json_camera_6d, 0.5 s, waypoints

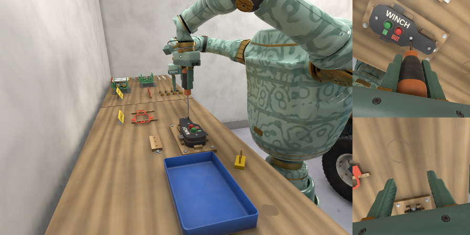R 22 -147 1021, 5 93 35, 98 -12 18, 50. L 41 -122 765, 5 93 35, -49 -29 83, 29. Base. Camera 375, -5 -93 -35
{"right": {"position": [0.022, -0.147, 1.021], "rotation": [-0.215, -0.334, 0.918, 0.976, -0.120, 0.184], "gripper": 0.050}, "left": {"position": [0.041, -0.122, 0.765], "rotation": [-0.872, 0.212, -0.442, -0.488, -0.285, 0.825], "gripper": 0.029}, "base": [0.000, 0.000, 0.000]}

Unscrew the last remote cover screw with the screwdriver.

{"right": {"position": [0.022, -0.147, 1.021], "rotation": [-0.215, -0.334, 0.918, 0.975, -0.120, 0.184], "gripper": 0.050}, "left": {"position": [0.041, -0.130, 0.759], "rotation": [-0.990, 0.089, -0.110, -0.134, -0.343, 0.930], "gripper": 0.000}, "base": [0.000, 0.000, 0.000]}
